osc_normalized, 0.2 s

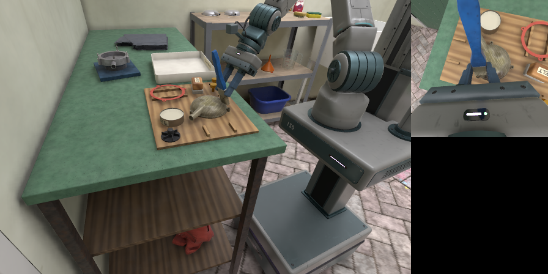R 413 -139 904, 58 12 -81, 22 -98 1, 31. Base. Camera 729 404 1195, -34 -72 -60, -91 41 3

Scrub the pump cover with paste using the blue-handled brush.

[0.028, -0.246, -0.009, 0.000, 0.000, 0.000, 1.00, 0.000, 0.000, 0.000]
